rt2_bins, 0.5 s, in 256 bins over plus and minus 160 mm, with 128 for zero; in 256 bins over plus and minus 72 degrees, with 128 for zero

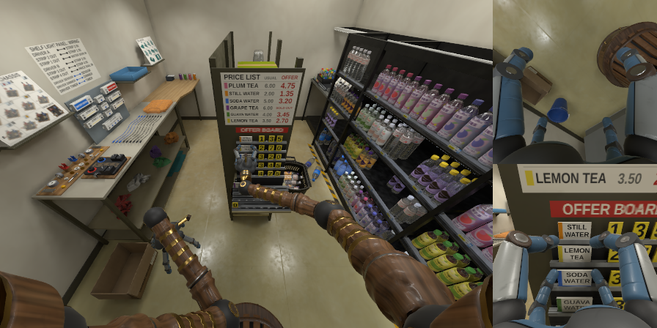R 951 2 305, 100 0 8, 6 -71 -70, 95, tips 0 -54 178, 51 0 177, 4 60 179, -61 -4 179. L 445 355 98, 0 0 -100, 0 -100 0, 195, tips 0 110 179, 110 0 179, 0 -110 179, -110 0 179. Base. Head 0 43. Camera 120 0 973, 73 0 -68, 0 -100 0

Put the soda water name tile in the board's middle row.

0 127 128 127 128 128 128 151 128 126 128 130 128 129 128 131 128 126 128 128 128 128 128 128 128 128 0 128 128 128 128 128 128 128 128 128 128 128 128 128 128 128 128 128
